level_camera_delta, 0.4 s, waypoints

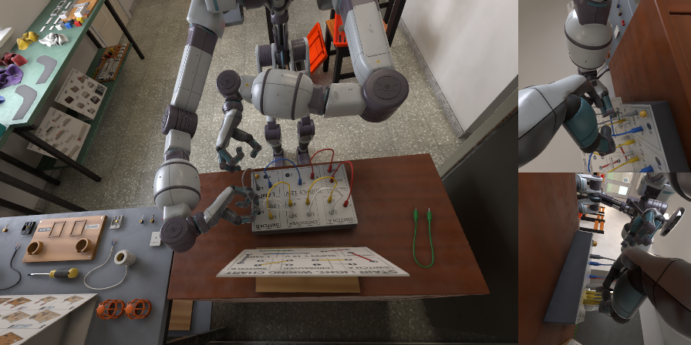R -110 700 275, 93 35 -8, 18 -26 95, 0, tips 22 42 133, 28 67 135, 9 56 79. L -139 643 400, 57 51 -64, 75 0 66, 28, tips 24 -24 133, 25 -91 135, 9 -54 93. Base. Camera 799, -14 86 49, 99 16 0

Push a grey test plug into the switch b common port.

R499503499495501514500t504517491i503486492m500500500 L500500500500500500501t500500501i500500500m500500500 B500500500
